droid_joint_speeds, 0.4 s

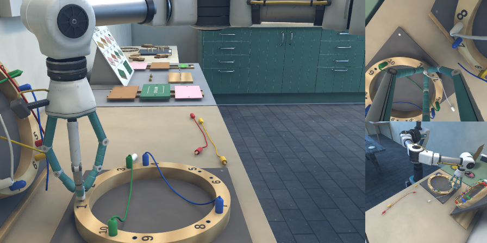R joints 99 27 -93 68 -92 90 -64, 676 -107 829, 2 -6 -100, 26 -96 7, 12, tips 0 -14 198, 10 6 199, -11 7 199. Torso joints 243. Base. Camera 506 465 1145, -2 -95 -32, -100 3 0

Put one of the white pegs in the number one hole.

[0.00, 0.04, 0.06, -0.01, 0.07, 0.01, -0.05, 0.93, 0.000, -0.001, 0.003, 0.007, 0.006, 0.003, -0.005, 0.003, 0.003, 0.000, 0.000, 0.000, 0.000]
